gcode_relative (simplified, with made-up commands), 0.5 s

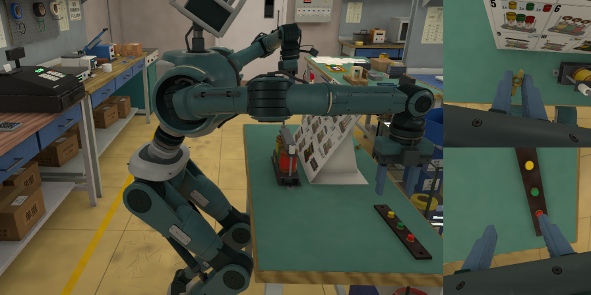R 571 -326 121, 0 0 -100, 98 19 0, 57. L 324 232 203, 14 0 -99, 0 -100 0, 14. Base. Camera 330 -1143 525, -18 91 -37, 98 20 0

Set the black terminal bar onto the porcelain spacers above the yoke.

T2 G91 G1 X0.0 Y0.0 Z0.0 A0.0 B0.0 C0.0 S7.9
M100 (base) 27.4 0.0 1.2
